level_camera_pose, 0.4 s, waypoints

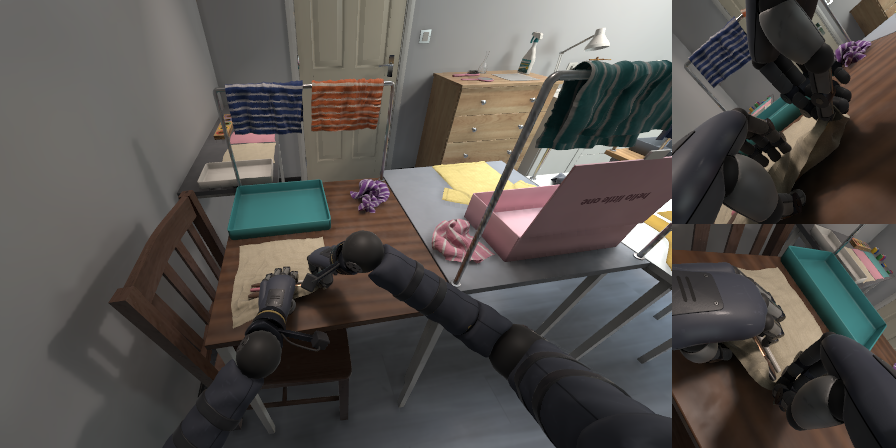R -34 518 396, -2 100 2, -62 -3 78, 0, tips 18 50 119, 16 61 125, 5 42 123, -12 48 122, -28 49 109. L -110 548 397, 1 82 58, -2 58 -82, 40, tips 15 -19 124, 21 -75 125, 4 -74 125, -13 -75 121, -28 -77 109. Base. Head -9 40. Camera 1359, 0 64 77, 100 0 0
R492630349498600502438497578000t500500500i500500500m500500500r500500500l500500500 L473637349501582558498558418040t500500500i500500500m500500500r500500500l500500500 B500500500 E500500

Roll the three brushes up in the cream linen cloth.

Rt502524485i503478491m500494496 L468637349501582557498557418042t500501500m500499500r500499500l500499500
